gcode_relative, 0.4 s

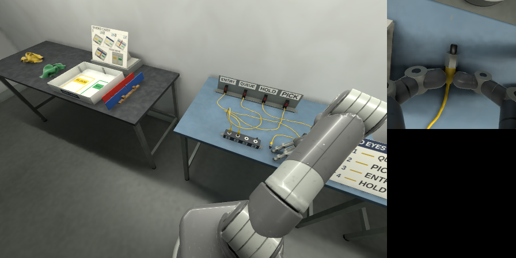R 412 -463 7, -12 14 -98, 31 95 10, 7, tips 0 -19 156, 30 108 170, 0 12 154, -30 108 170. Base. Camera 16 149 833, 63 -6 -77, -10 -100 0

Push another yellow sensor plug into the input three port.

G91 G1 X1.1 Y1.3 Z-1.2 A-0.4 B-1.4 C-2.3 S8.0
M100 (thumb) 0.0 -0.5 1.8
M100 (index) 0.0 -2.6 1.1
M100 (middle) 0.0 2.5 2.3
M100 (ring) 0.0 -2.7 1.0
